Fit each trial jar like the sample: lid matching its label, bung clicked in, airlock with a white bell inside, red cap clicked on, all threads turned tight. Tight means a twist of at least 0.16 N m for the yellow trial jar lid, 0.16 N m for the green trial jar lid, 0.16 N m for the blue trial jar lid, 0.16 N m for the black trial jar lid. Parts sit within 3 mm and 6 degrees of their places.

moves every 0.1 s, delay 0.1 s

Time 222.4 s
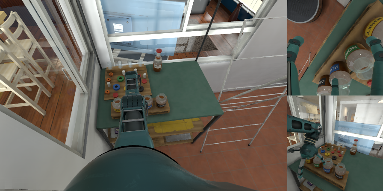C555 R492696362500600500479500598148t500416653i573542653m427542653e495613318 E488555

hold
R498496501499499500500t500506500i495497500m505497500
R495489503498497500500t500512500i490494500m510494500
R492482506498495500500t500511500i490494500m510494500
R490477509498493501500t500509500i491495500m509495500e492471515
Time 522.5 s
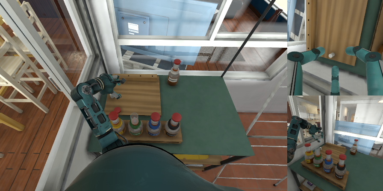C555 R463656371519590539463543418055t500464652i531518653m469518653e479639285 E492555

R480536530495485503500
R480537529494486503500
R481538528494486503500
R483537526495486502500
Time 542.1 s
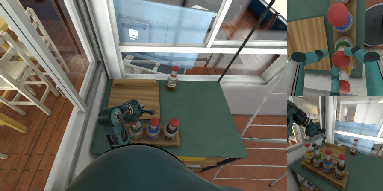C555 R496662330515597519441524423044t500473651i528516652m472516652e499650258 E492555

hold
hold
R500500500
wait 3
R500501500t500498501i495497499m505497499
Rt500493501i501500500m500500501
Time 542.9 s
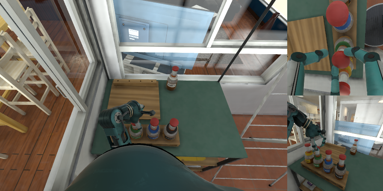C555 R496663330515597519441524423044t500473651i528516652m472516652e499650257 E492555

Rt500490502i504502501m497502501
Ri504503500m496502500
Ri504502500
Ri502501500m498501500
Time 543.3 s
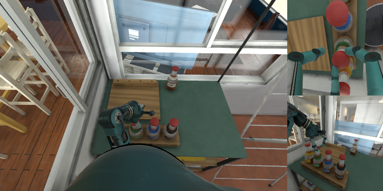C555 R496663330515597519441524423056t500464653i531518652m469518652e499650257 E492555

R500498500
R500491500
R500485500
R500489500
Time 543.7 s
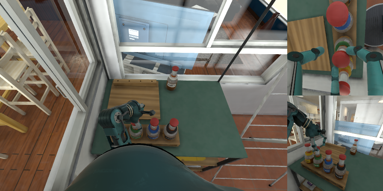C555 R496660330515597519441524423058t500463653i532519652m467519652e498650259 E492555

hold
hold
hold
Rt500506500i495497500m505497500
R499501500t500512500i490494500m510494500
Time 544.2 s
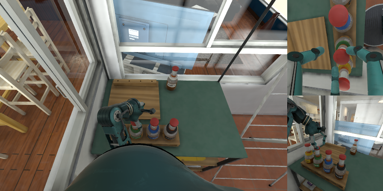C555 R496659330515597519441524423056t500464653i532518652m468518652e498650260 E492555

Rt500513500i490494500m510494500
R499501499t500508500i489494500m510494500
Rt500506500i495497500m505497500
R500501499i496498500m505497500
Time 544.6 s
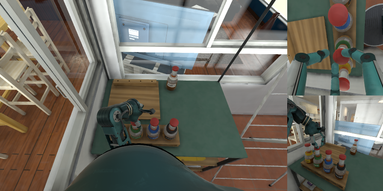C555 R495659329515597519441524423030t500477653i520512653m480512653e498650259 E492555

R500501499t500504498i496498498m504498498
R499501499t500501500i498499500m502499500
R499501499
R499502499
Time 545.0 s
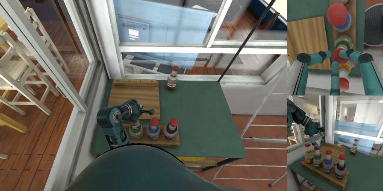C555 R495659329515597519441524423024t500480652i518510652m482510652e498650259 E492555

hold
R500501499
R500505499
R500509499
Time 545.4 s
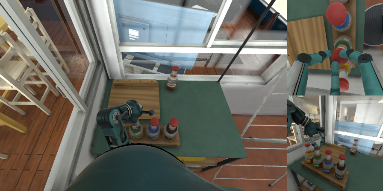C555 R495660329515597520441524423024t500480653i517510652m482510652e498650258 E492555

R500512499
R500515500i502501501m498501501
Ri504502502
Ri505503503m496502503
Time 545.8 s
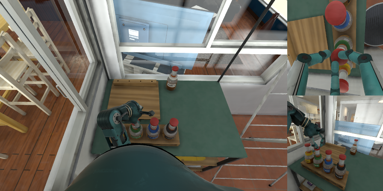C555 R495661330514597521441525423021t500480653i515509650m485509650e499650258 E492555

R500508500i505503504m496503504
R500502500i506503504m495503504
R500496501i507504505
R500492500m494504504
